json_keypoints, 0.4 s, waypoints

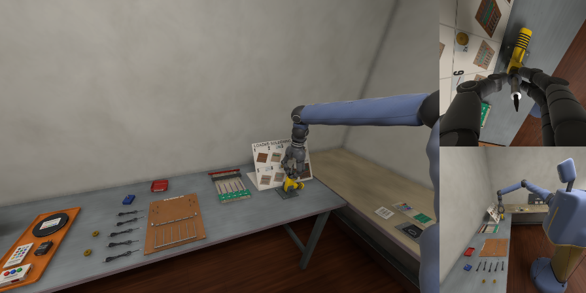R 772 -643 949, -1 -1 -100, -96 -29 1, 17, tips 0 -19 176, 15 20 178, -15 21 178. Base. Head -16 27. Camera 145 -34 1522, 86 -24 -46, -27 -96 0
{"arm": {"points": [772.8, -641.9, 1069.4, 789.6, -637.5, 949.3, 754.0, -648.3, 949.6], "thumb": [0.0, -19.4, 176.3], "index": [15.2, 20.0, 177.6], "middle": [-15.2, 20.8, 178.1]}, "base": [0.0, 0.0, 0.000], "head": [-0.277, 0.469]}

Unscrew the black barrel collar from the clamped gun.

{"arm": {"points": [770.1, -640.0, 1069.7, 774.5, -630.6, 949.6, 765.0, -650.8, 949.7], "thumb": [0.0, -6.1, 171.6], "index": [15.2, 11.5, 175.5], "middle": [-15.2, 11.3, 175.1]}}
